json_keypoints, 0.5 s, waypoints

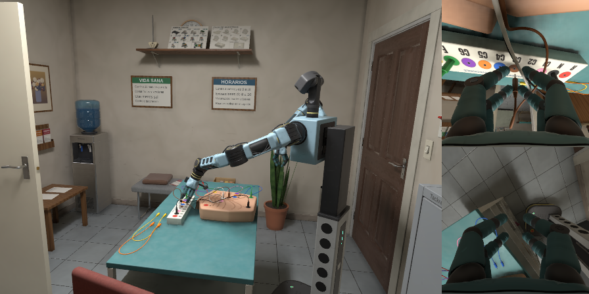R 373 -321 191, -2 -10 -99, -100 0 2, 24, tips 18 -20 131, 19 20 131, -19 20 131, -19 -20 131. L 596 419 89, 32 28 -90, -66 75 0, 18, tips 19 17 132, 19 -17 132, -19 -11 131, -19 11 131. Base. Camera -498 1509 693, 60 -78 -19, -79 -62 2
{"right": {"points": [374.7, -309.3, 310.4, 394.3, -321.3, 190.7, 350.8, -321.1, 191.4], "thumb": [18.3, -19.6, 131.0], "index": [18.6, 20.1, 131.2], "middle": [-18.6, 20.0, 131.3], "ring": [-18.6, -19.6, 131.2]}, "left": {"points": [557.0, 385.5, 197.7, 583.4, 433.0, 89.1, 608.1, 404.7, 89.1], "thumb": [18.7, 17.2, 131.7], "index": [18.6, -16.5, 131.5], "middle": [-18.6, -11.1, 131.1], "ring": [-18.6, 11.1, 131.0]}, "base": [0.0, 0.0, 0.000]}

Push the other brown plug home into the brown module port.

{"right": {"points": [374.6, -309.2, 310.5, 394.0, -321.2, 190.8, 350.8, -321.0, 191.5], "index": [18.6, 19.9, 130.8], "middle": [-18.6, 20.3, 131.1], "ring": [-18.6, -19.5, 131.2]}, "left": {"points": [557.0, 385.6, 194.1, 583.8, 432.8, 85.5, 608.1, 404.8, 85.6], "index": [18.6, -15.8, 131.3], "middle": [-18.6, 3.0, 124.6], "ring": [-18.6, -2.2, 124.9]}, "base": [0.0, 0.1, 0.000]}
